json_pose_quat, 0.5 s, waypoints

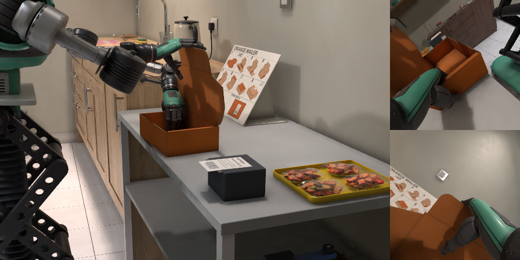R 573 83 1033, 78 4 -62, 62 3 78, 96, tips 15 -12 123, 21 109 123, 4 106 126, -12 107 121, -29 106 101. L 518 168 791, -9 -11 -99, 8 99 -12, 3, tips 16 -39 124, 21 -59 125, 4 -57 125, -12 -54 121, -27 -54 109. Base. Camera 35 -1487 1249, 32 91 -26, 94 -33 0
{"right": {"position": [0.573, 0.083, 1.033], "rotation": [0.298, 0.622, 0.652, 0.314], "gripper": 0.096, "thumb": [0.015, -0.012, 0.123], "index": [0.021, 0.109, 0.123], "middle": [0.004, 0.106, 0.126], "ring": [-0.012, 0.107, 0.121], "little": [-0.029, 0.106, 0.101]}, "left": {"position": [0.518, 0.168, 0.791], "rotation": [0.045, -0.041, -0.996, 0.058], "gripper": 0.003, "thumb": [0.016, -0.039, 0.124], "index": [0.021, -0.059, 0.125], "middle": [0.004, -0.057, 0.125], "ring": [-0.012, -0.054, 0.121], "little": [-0.027, -0.054, 0.109]}, "base": [0.000, 0.000, 0.000]}

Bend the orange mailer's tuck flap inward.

{"right": {"position": [0.556, 0.082, 0.989], "rotation": [0.397, 0.562, 0.595, 0.416], "thumb": [0.015, -0.012, 0.124], "index": [0.022, 0.101, 0.126], "little": [-0.028, 0.103, 0.103]}, "left": {"rotation": [0.045, -0.041, -0.996, 0.059], "gripper": 0.000, "thumb": [0.016, -0.066, 0.111], "index": [0.020, -0.042, 0.118], "middle": [0.005, -0.050, 0.121], "ring": [-0.012, -0.050, 0.119], "little": [-0.027, -0.054, 0.108]}}
